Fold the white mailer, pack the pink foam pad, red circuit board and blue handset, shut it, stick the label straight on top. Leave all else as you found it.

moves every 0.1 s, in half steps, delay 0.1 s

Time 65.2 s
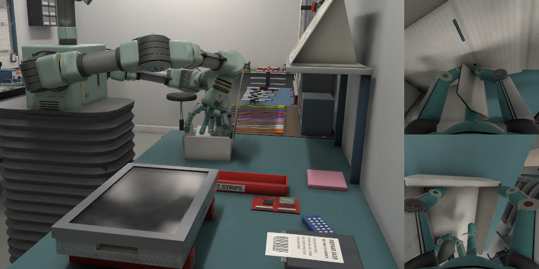C514 R503579582464593490417474550106t500439647i553531646m447530647e468514547 L519595619507599489496511599000t500506644i504492645m493494646e489549689

hold
R496494491509492505500t500489498
R489482489525474513500
R483480481534456514500
R479488471533444509500
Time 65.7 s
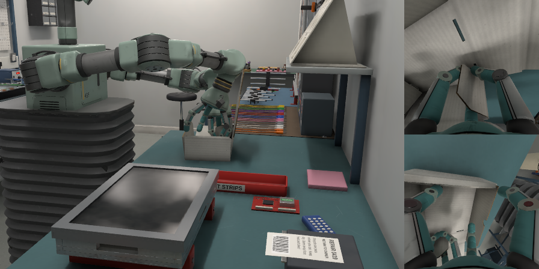C514 R501577582460592495414465537110t500432645i553531646m447530647e467513546 L519595619507599489496511599000t500506644i504492645m493494646e489549689

R475496464532434505500t500498500
R474500460534426505500t500502501
R476516475522444494500t500505501
R482540503504480472500t500507501
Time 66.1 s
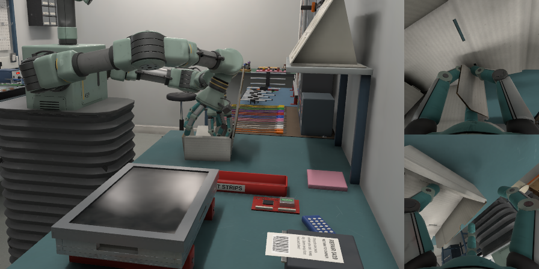C514 R497577575459591497409459489112t500429645i553531646m447530647e465512538 L519595619507599489496511599000t500506644i504492645m493494646e489549689

R487558525493508457500t500507501
R493562531493512452500t500506501
R500554516494502469500t500504501i495497500m505496500
R501544498494490492500t500507501i490494501m510493501
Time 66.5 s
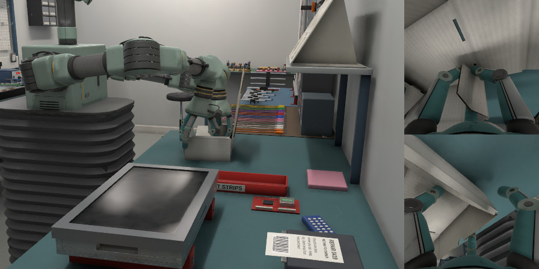C514 R495587579485599494402484489108t500437646i553531646m447532646e462516529 L519595619507599489496511599000t500506644i504492645m493494646e489549689

R499524481493492509500t500508501i489493501m512492501
R499498475497502510500t500506500i493496500m508495500
R499478475497508510500t500504500
R499470475497508510500t500504499
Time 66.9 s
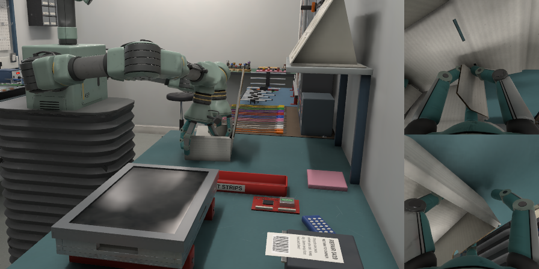C514 R495590576483598491403482486087t500444647i542524647m457525647e462518528 L519595619507599489496511599000t500506644i504492645m493494646e489549689

R500470477497506512500i499500500m501499500
R503470476500506515500t500504500
R505466476503502518500
R505462476509496521500t500497500i510506500m491505500
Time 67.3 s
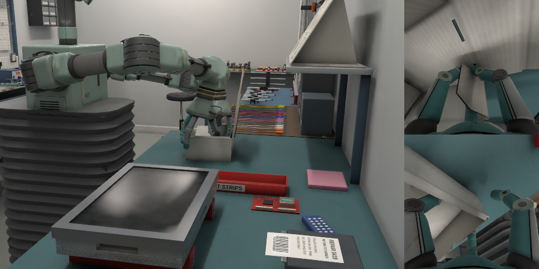C514 R495585573475596491404474487087t500442647i541524647m458525647e462514529 L519595619507599489496511599000t500506644i504492645m493494646e489549689

R508458479510496524500m490505500
R514456487511500526500i509505500
R520464503499522518500t500501500i505503500m495503500
R523480523481550507500
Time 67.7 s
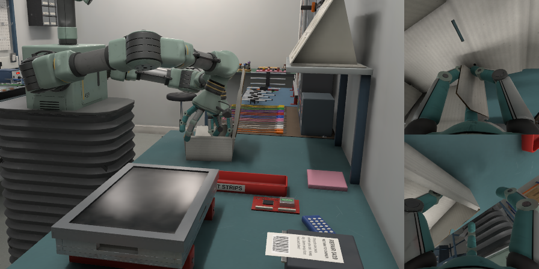C514 R496578571460592497410460482104t500438646i551530647m449529647e463511533 L519595619507599489496511599000t500506644i504492645m493494646e489549689

R523494536467570499500m498501500
R524502540464574496500
R530508535465564490500t500498500
R534518526463548483500t500496500
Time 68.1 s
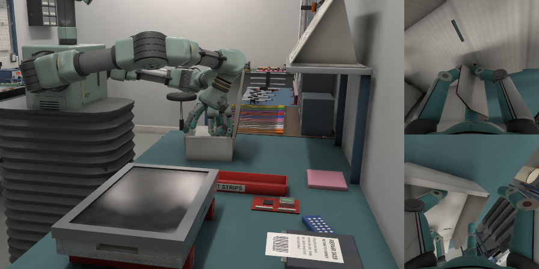C514 R499576577458591497411460521104t500442647i553531647m447531647e466512541 L519595619507599489496511599000t500506644i504492645m493494646e489549689

R529520516469528485500t500495500
R517512507482514491500t500494500
R506504500t500493500
hold
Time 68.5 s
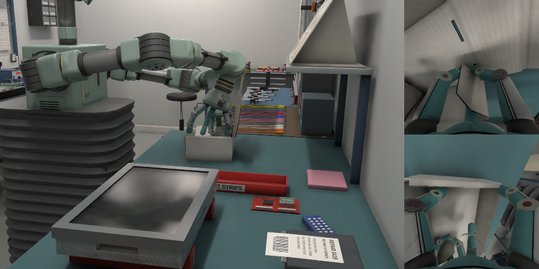C514 R504579581465593488415473546104t500442647i553531647m447531647e468513549 L519595619507599489496511599000t500506644i504492645m493494646e489549689

Rt500493500
hold
Rt500493499
Rt500493499
hold
Rt500493499
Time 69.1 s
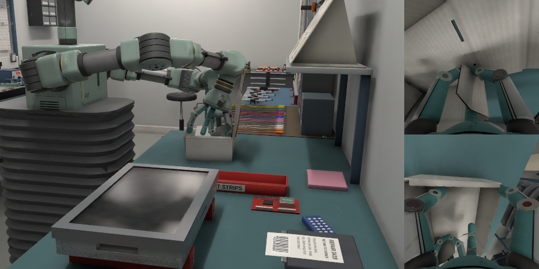C514 R504579581465593488415474546106t500440647i553531647m447531647e468513549 L519595619507599489496511599000t500506644i504492645m493494646e489549689

hold
Rt500493499
hold
Rt500493499
R504498493498498501500
R510492488493494502500
R510496486489494501500
R507508490490498499500
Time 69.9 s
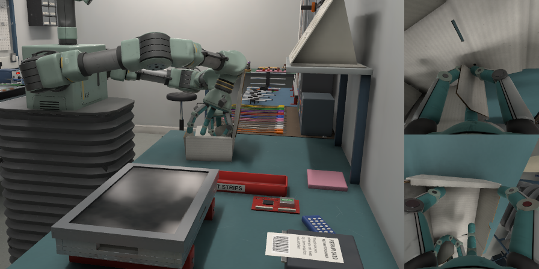C514 R505579581464592486414474544106t500439647i553531647m447531647e468512551 L519595619507599489496511599000t500506644i504492645m493494646e489549689

R502516492492502500500
hold
hold
hold
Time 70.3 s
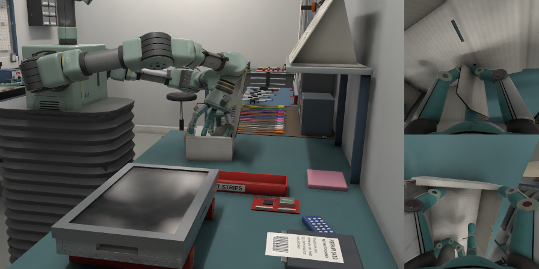C514 R506580581465592481413476544106t500439646i553531647m447531647e469512554 L519595619507599489496511599000t500506644i503492645m493494646e489549689

hold
R500512492496504501500t500493500
R500520492
R500526492494504500500
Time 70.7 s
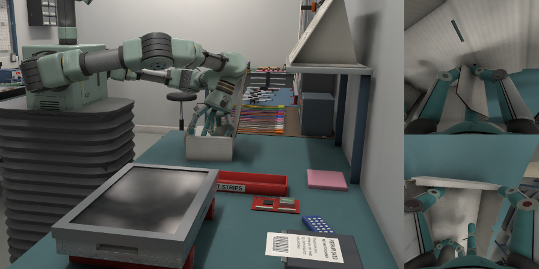C514 R506581580465592481413476544107t500438646i553531647m447531647e469513554 L519595619507599489496511599000t500506644i503492645m493494646e489549689

R500528492493504502500
R498532491493502502500i499499500
R498536491i497498501
R497538489498502501500i494496502
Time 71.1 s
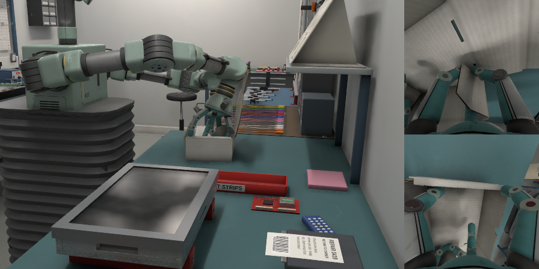C514 R506584581465590476413478545111t500437647i558534645m447531647e470515557 L519595619507599489496511599000t500506644i503492645m493494646e489549689

R497540489498502499500t500496499i490494503
R499532489499502498500i485492504
Ri479491505
Rt500497500i475490504
